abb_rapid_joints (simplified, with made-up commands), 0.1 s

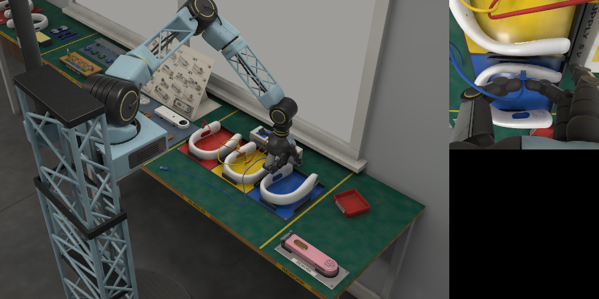R joints -22 78 -48 102 -94 -48 104, 663 -160 69, 0 2 -100, 100 3 0, 5, tips 0 -17 157, 30 95 176, 0 11 160, -30 101 174. Torso joints 697. Base. Camera -637 -1230 1489, 54 57 -62, 73 -68 0
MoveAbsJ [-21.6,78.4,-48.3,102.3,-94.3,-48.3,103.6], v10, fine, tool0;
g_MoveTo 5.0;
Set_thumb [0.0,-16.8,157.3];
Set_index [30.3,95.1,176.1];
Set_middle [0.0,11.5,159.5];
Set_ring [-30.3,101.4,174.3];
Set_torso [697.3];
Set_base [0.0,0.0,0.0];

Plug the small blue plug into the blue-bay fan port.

MoveAbsJ [-21.6,78.8,-47.9,102.2,-93.9,-48.1,103.4], v50, fine, tool0;
g_MoveTo 0.0;
Set_thumb [0.0,-5.6,152.3];
Set_index [30.3,95.0,176.1];
Set_middle [0.0,-6.0,150.1];
Set_ring [-30.3,107.4,170.0];
Set_base [-0.1,0.0,0.0];
